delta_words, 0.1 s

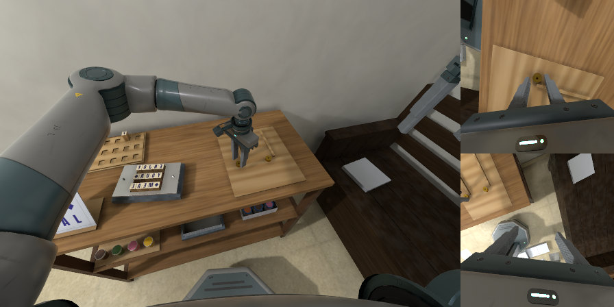R 447 256 286, 0 100 0, 97 0 -23, 100. L 35 547 432, 0 100 0, -63 0 78, 39. Base. Camera 589, 0 76 65, 100 0 0

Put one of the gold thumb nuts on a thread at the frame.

R right 0 L right 1 down 18 cw 3 B500500500
